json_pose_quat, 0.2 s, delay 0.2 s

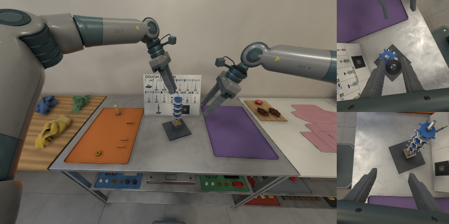R 571 -160 257, 6 42 -91, 99 -12 0, 74. L 652 -10 309, -11 -40 -91, -97 26 1, 35. Base. Head 1 40. Camera 142 0 588, 77 2 -64, 2 -100 0
{"right": {"position": [0.571, -0.160, 0.257], "rotation": [0.142, -0.731, -0.647, -0.164], "gripper": 0.074}, "left": {"position": [0.652, -0.010, 0.309], "rotation": [0.171, 0.596, -0.774, 0.126], "gripper": 0.035}, "base": [0.000, 0.000, 0.000], "head": [0.025, 0.692]}

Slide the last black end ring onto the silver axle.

{"left": {"position": [0.658, -0.045, 0.310], "rotation": [0.171, 0.596, -0.773, 0.131], "gripper": 0.030}, "head": [0.028, 0.693]}
